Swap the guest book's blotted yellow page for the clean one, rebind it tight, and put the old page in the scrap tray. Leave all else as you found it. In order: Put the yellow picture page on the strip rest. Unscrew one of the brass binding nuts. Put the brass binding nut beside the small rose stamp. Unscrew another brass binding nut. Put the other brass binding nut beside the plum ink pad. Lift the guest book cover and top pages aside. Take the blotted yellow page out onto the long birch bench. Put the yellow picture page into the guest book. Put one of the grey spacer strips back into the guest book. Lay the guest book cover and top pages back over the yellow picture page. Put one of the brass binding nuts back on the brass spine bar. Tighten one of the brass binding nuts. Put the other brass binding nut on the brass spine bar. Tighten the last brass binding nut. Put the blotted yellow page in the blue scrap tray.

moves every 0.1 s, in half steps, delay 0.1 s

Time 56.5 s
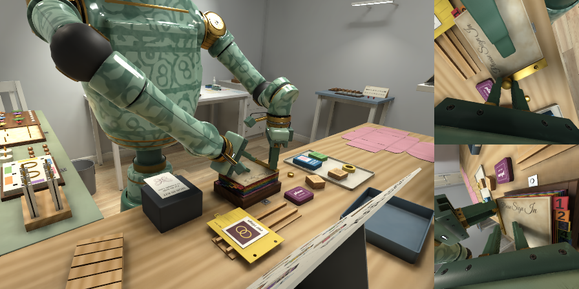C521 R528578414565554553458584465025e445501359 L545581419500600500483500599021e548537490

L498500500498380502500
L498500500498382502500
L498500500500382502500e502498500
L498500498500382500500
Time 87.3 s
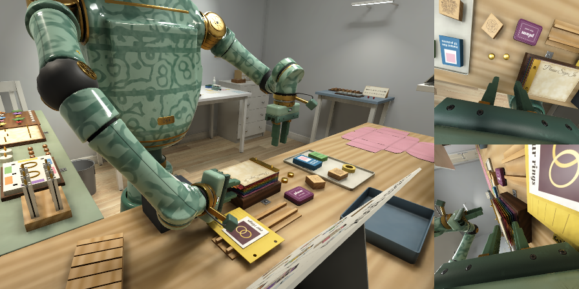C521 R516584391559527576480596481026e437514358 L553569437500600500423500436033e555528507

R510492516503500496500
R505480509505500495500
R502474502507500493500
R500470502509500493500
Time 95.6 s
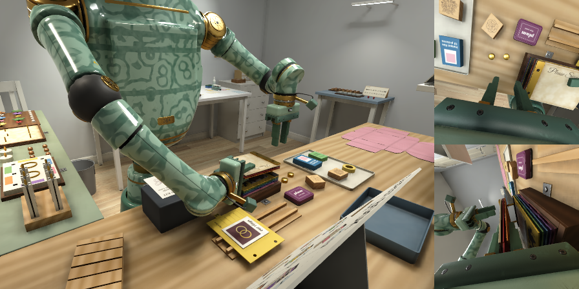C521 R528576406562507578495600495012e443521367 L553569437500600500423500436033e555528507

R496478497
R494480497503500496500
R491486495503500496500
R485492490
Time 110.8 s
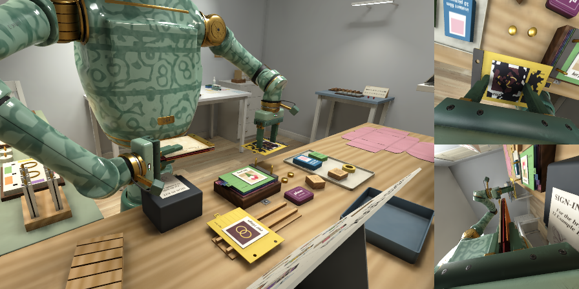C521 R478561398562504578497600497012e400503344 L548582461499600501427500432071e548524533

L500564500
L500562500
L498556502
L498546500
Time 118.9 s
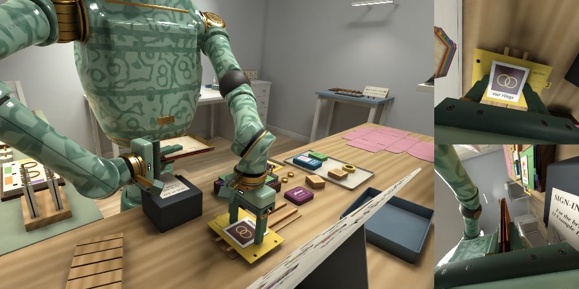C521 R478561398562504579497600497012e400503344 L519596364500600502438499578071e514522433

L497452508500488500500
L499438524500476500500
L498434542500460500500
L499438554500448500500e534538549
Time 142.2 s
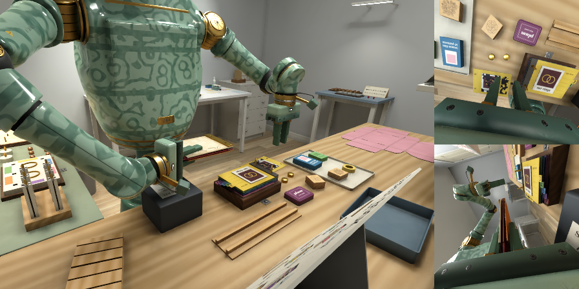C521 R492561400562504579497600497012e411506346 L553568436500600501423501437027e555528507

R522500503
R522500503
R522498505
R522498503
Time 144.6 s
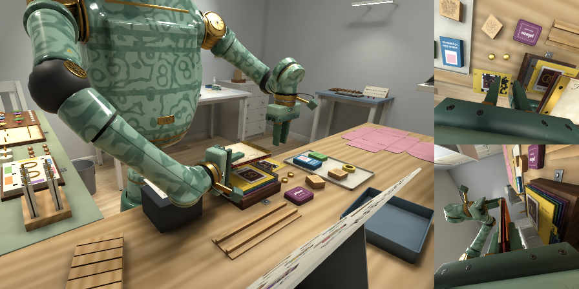C521 R520568403562504579497600497012e434515357 L553568436500600501423501437027e555528507

R516514502
R518512504
R518512504
R512510504
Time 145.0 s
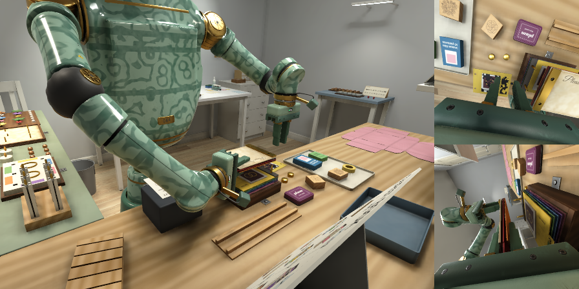C521 R524571404562504579497600497012e439519363 L553568436500600501423501437027e555528507

hold
R500498500
hold
hold
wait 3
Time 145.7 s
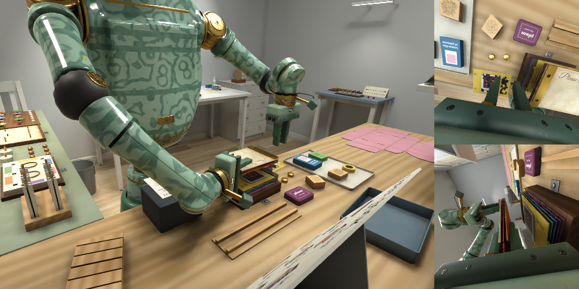C521 R525572404562504579497600497012e439519363 L553568436500600501423501437027e555528507

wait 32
R505500505
R511502510
R511506512500500500500
R507510509500500502500
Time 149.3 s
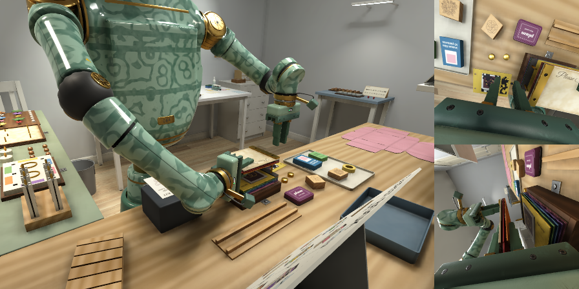C521 R527573406562504579497600497012e441520365 L553568436500600501423501437027e555528507

R503512505500500502500
R502512500498500502500
R500512502498500502500
R500512502498500502500
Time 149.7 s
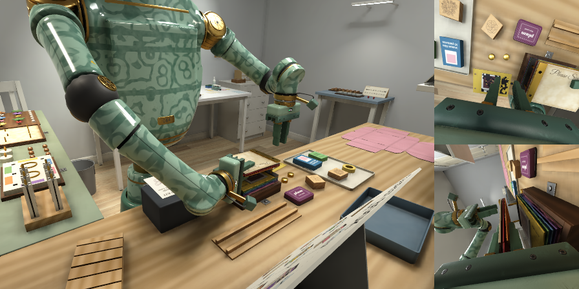C521 R527576406561507579495600495012e442522367 L553568436500600501423501437027e555528507

R500510500497500504500
R500510500497500504500
R500506502497500506500
R500502502495500509500
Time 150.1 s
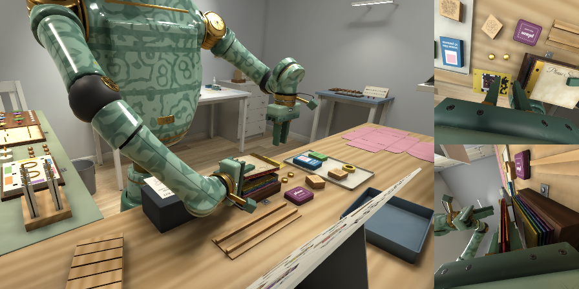C521 R528579406561511578491599493012e443521368 L553568436500600501423501437027e555528507

R500502500493500509500
R500504502495500505500
R500502502498500502500
hold
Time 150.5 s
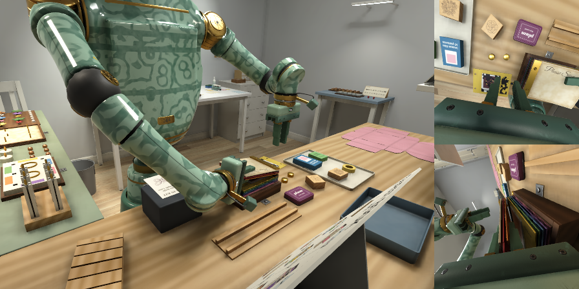C521 R528579406561517578487598488012e443519366 L553568436500600501423501437027e555528507

hold
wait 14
R500498500500500500514 L498500502500500500506
hold
hold
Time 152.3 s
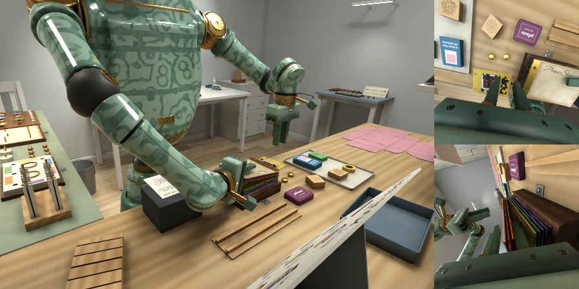C521 R528579406561517578487598488026e444519366 L553569436500600501423501437033e555528507

hold
R493498493 L506506501500484500500
R482494481 L514520504500458500500e493508505
R476492472 L521532509500434498500e488512511
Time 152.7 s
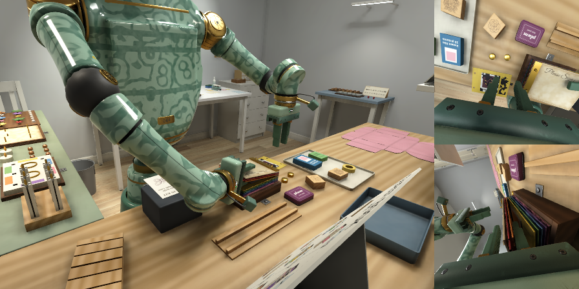C521 R526579404561517578487598488026e442518365 L554571437500600501433501426033e555528507

R474492470 L527540512500418498500e488512514
R474492468 L531544512498410498500e490512515
R474492468 L531546512498408498500e488512512
R478496473 L531544512498408498500e489512509
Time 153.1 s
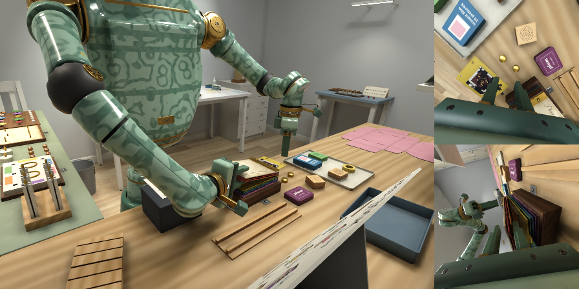C521 R521577398561517578487598488026e438516360 L561580439500600502492502400033e552531510

R479502477498500502500 L531544512498408498500e487512506
R484512484495500505500 L529542512498414498500e487514504
R493520491493498505500 L525536510498424500500
R498528498493498505500 L517524506500446500500
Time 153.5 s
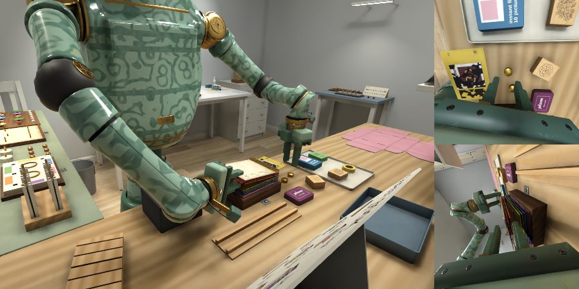C521 R517580394560521577484598485026e436515359 L567590442500600501554501416033e550534511

R500528502491500507500 L508510503500476498500
R495520495493500507500
R484506482495500503500
R479492475
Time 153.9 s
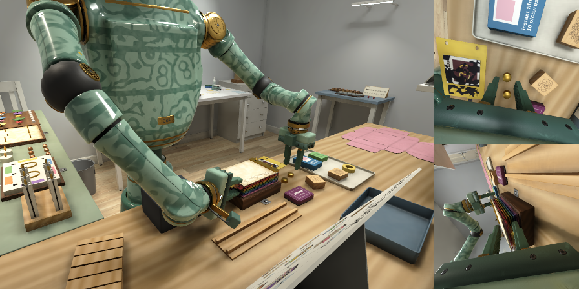C521 R516584392559528576480596481026e437515359 L568591442500600502563501422033e549534511

R481478477
R486462484
R495446493
R504446515495504503500
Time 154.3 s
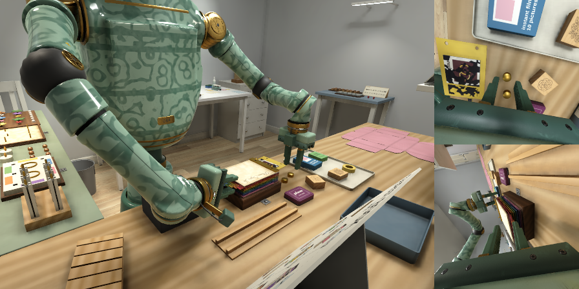C521 R513576388559528576480596480026e433508353 L568591442500600502563501422033e549534511

R517464541487510508500
R524482558480516513500
R525492566478520515500
R525496568477520517500
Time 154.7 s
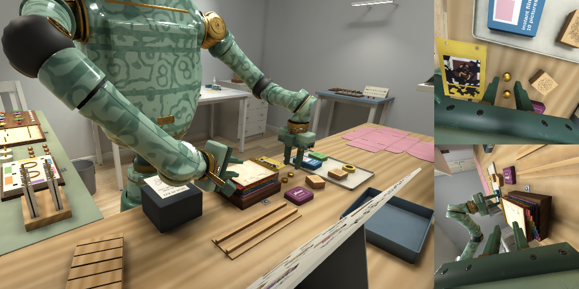C521 R518571400564542564469591471026e433498351 L568591442500600502563501422033e549534511

R521498564479518517500
R516498547484514514500
hold
R502500502
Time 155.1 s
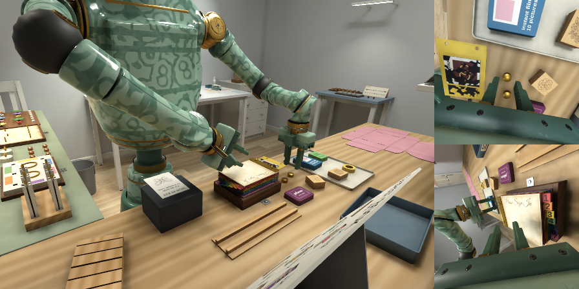C521 R522571409565555553458584465026e436497352 L568591442500600502563501422033e549534511

hold
hold
R509508507 L500516500
R518518515 L498532498
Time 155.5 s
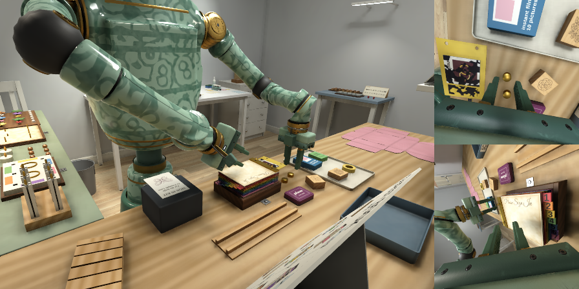C521 R523571410565555553458584465026e437498353 L568592442501600502563501422033e549535511

R524522519502500502500 L498536498
R524520517 L500534500
R516516512 L498526500
R509514507 L498516500
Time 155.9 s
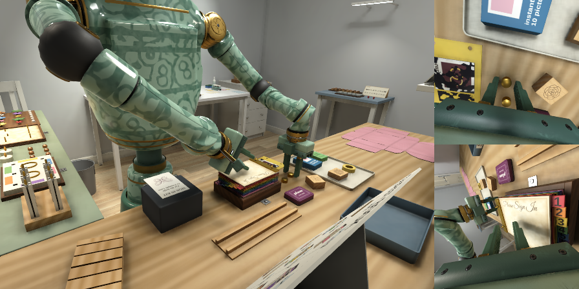C521 R528576413564555553457584466026e443501357 L568600442500600502563501422033e547537509

R504512503
R500510502
R500506500
hold
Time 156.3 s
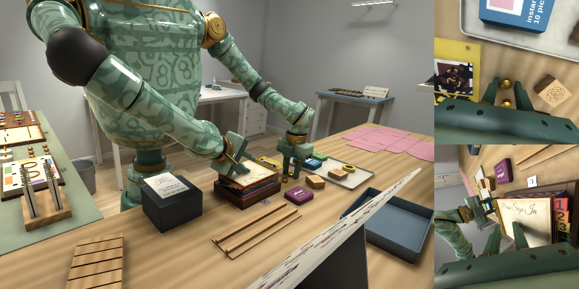C521 R528578414565555553457584466025e443503358 L568601442501600502563501422033e546538509

L500500500
hold
hold
L500500500500500502500
L500500500500500502467
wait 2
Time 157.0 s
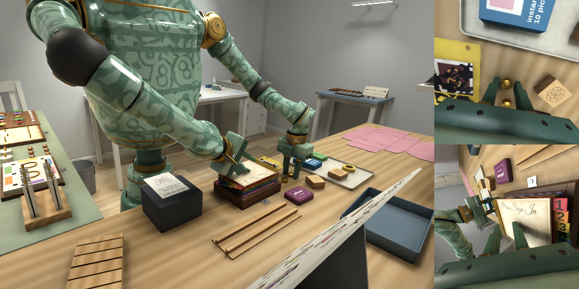C521 R528578414565555553457584466025e443503358 L568601442500600502563501422021e546538509

hold
L498488500
L496468499
L480448495500510500500
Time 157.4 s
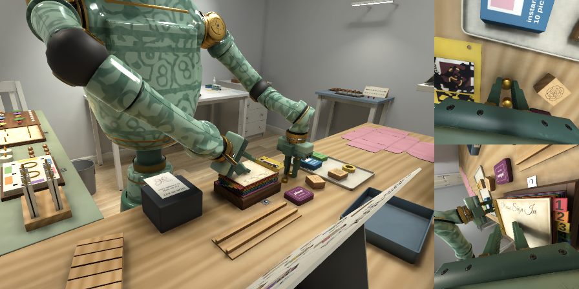C521 R528578414565555553457584466025e443503358 L567597442500600501563501422021e547536510

L455438488500528500500
L438434483500542500500
L428432480502548502500
L422434477502550502500e511492475
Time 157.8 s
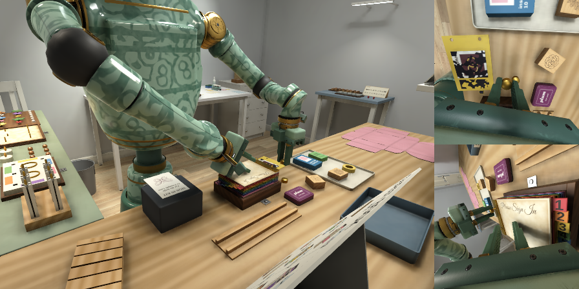C521 R528578414565555553457584466025e443503358 L555583438500600501539501408021e551533510

L417442474502554502500
L416456476502554502500
L422472477500550502500
L444486482500538502500
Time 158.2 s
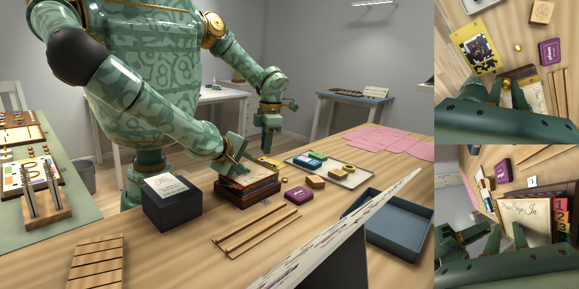C521 R528578414565555553457584466025e443503358 L538573433500600501501501400021e552532502

L473494492
L494498499500504500500
hold
L500500500
hold
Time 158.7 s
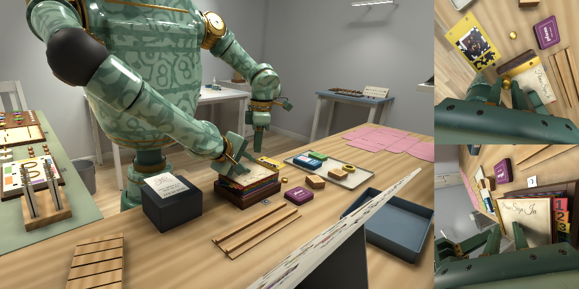C521 R528578414565555553457584466025e443503358 L534573432500600501493501400021e552532500

hold
L500500498
hold
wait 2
L500516500500486500500e488514502
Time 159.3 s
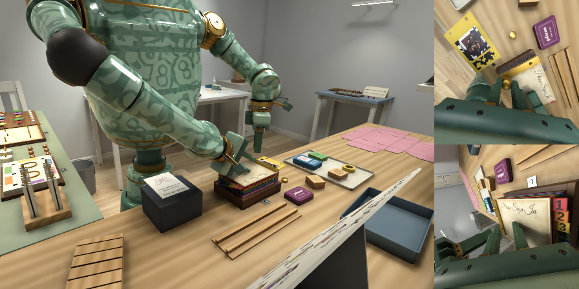C521 R528578414565555553457584466025e443503358 L534573432500600501493501400021e552532500

L498534500500474500500
L498532500500480500500
L500522502
L500514502
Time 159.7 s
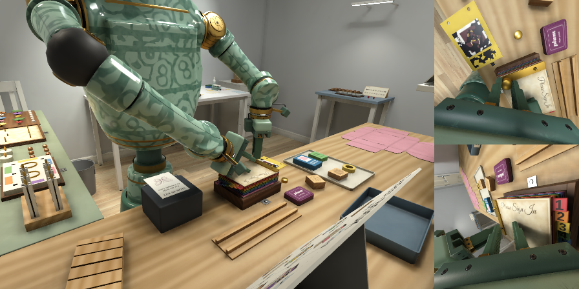C521 R528578414565555553457584466025e443503358 L534579432500600501506502400021e549536501

L500510500
hold
hold
L500504500500512500500
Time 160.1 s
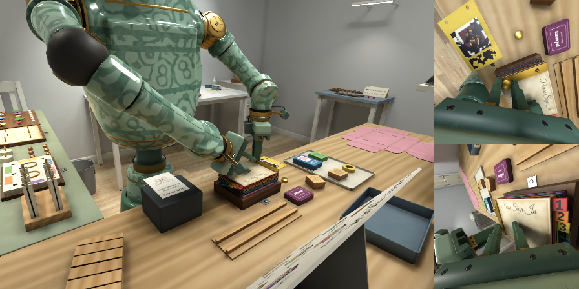C521 R528578414565555553457584466025e443503358 L534580432500600501506501400021e548537501

L500504500500530500500
L500504500500566500500e492510501
L500504500502600502500
L500504500502618502500e490510501
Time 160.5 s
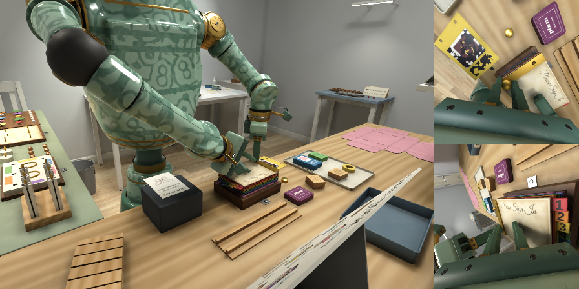C521 R528578414565555553458584466025e443503358 L534580432500600501461501408021e548538501

L502504500500620502500
L502504500500620500500e490510503
L502504500502620500500
L502504500502622500500e488510498
